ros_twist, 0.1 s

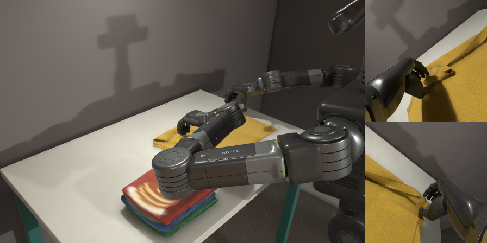R 584 -188 36, 30 0 -95, 95 0 30, 32, tips 15 23 124, 21 70 125, 4 69 125, -12 69 122, -27 72 109. L 536 116 40, 35 0 -93, -93 0 -35, 31, tips 15 -24 124, 21 -70 125, 4 -70 125, -13 -70 122, -28 -72 109. Base. Camera -116 847 629, 61 -63 -48, -71 -70 3

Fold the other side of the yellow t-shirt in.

right_twist: {linear: {x: -0.031, y: 0.003, z: 0.046}, angular: {x: 0.00, y: 0.15, z: 0.00}}
right_gripper: {position: 0.031}
right_thumb: {thumb_x: 0.000, thumb_y: 0.000, thumb_z: 0.000}
right_index: {index_x: 0.000, index_y: 0.000, index_z: 0.000}
right_middle: {middle_x: 0.000, middle_y: 0.000, middle_z: 0.000}
right_ring: {ring_x: 0.000, ring_y: 0.000, ring_z: 0.000}
right_little: {little_x: 0.000, little_y: 0.000, little_z: 0.000}
left_twist: {linear: {x: -0.024, y: 0.002, z: 0.042}, angular: {x: 0.01, y: 0.19, z: 0.00}}
left_gripper: {position: 0.031}
left_thumb: {thumb_x: 0.000, thumb_y: 0.000, thumb_z: 0.000}
left_index: {index_x: 0.000, index_y: 0.000, index_z: 0.000}
left_middle: {middle_x: 0.000, middle_y: 0.000, middle_z: 0.000}
left_ring: {ring_x: 0.000, ring_y: 0.000, ring_z: 0.000}
left_little: {little_x: 0.000, little_y: 0.000, little_z: 0.000}
cmd_vel: {linear: {x: 0.000, y: 0.000}, angular: {z: 0.00}}
